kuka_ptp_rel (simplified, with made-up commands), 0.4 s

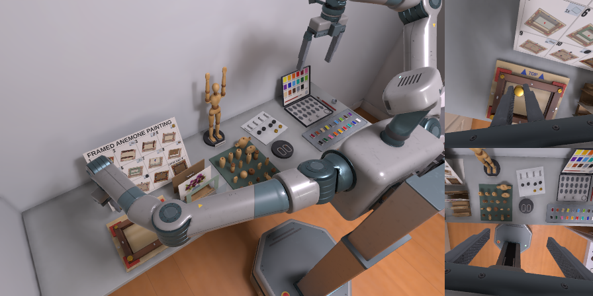R joints 138 18 -93 94 -43 98 -101, 442 -21 601, 0 0 -100, 0 -100 0, 128. L joints 68 83 -76 65 91 -82 11, 457 800 150, 0 -1 -100, 50 -87 1, 21. Torso joints 694. Base. Camera -166 722 1132, 55 -34 -76, -47 -88 5

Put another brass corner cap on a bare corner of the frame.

R: PTP_REL {A1 0.03, A2 0.09, A3 0.02, A4 0.14, A5 0.02, A6 -0.04, A7 0.05}
L: PTP_REL {A1 -2.24, A2 -4.51, A3 -3.41, A4 -13.78, A5 4.68, A6 4.67, A7 -8.33}
L: GRIP(0.0)
